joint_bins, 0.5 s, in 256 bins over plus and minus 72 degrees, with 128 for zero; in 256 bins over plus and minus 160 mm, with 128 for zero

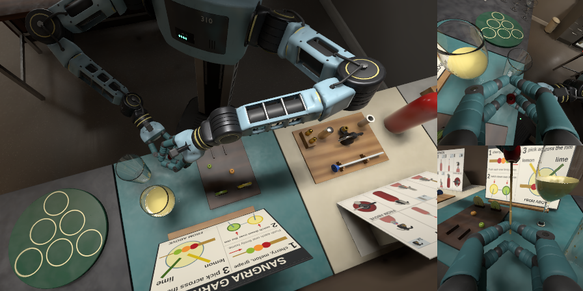R joints 82 43 -115 115 -39 -17 -154, 480 35 88, 48 82 -31, 86 -50 -1, 0, tips 18 -5 130, 19 7 130, -19 2 128, -19 -8 129. L joints 118 53 -117 116 -79 33 -63, 513 65 212, 40 -60 -69, -62 -73 28, 0, tips 19 6 131, 19 -8 131, -19 -13 131, -19 16 131. Torso joints 726. Camera 620 229 795, -32 -7 -95, -34 94 5

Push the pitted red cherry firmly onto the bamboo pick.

128 128 128 128 128 128 128 0 128 128 128 128 128 128 128 128 128 128 128 128 123 124 121 130 109 118 143 0 128 128 128 128 128 128 128 128 128 128 128 128 128
